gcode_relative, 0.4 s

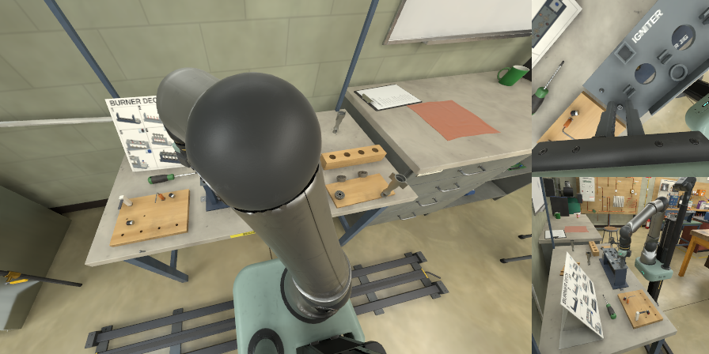R 411 260 170, 0 0 -100, -66 -75 0, 14. Base. Camera 5 134 636, 59 -12 -80, -20 -98 0

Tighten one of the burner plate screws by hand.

G91 G1 X1.0 Y0.3 Z-0.1 A0.3 B-0.2 C38.8 S13.8
